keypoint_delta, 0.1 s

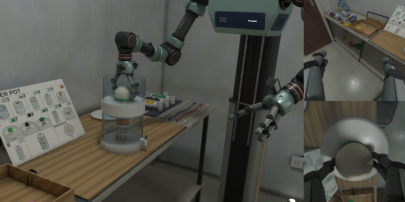R -106 336 1332, 0 100 1, 84 0 -55, 79, tips 0 -49 146, 12 46 147, -12 47 147. L 279 280 816, -81 55 -22, -25 2 97, 126, tips 0 75 145, 12 -74 147, -12 -74 147. Base. Camera 597, 1 27 96, 100 -5 0

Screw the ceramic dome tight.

R500501500511500509488500493t500499500i500499500m500499500 L500500500500500500500500500 B500500500
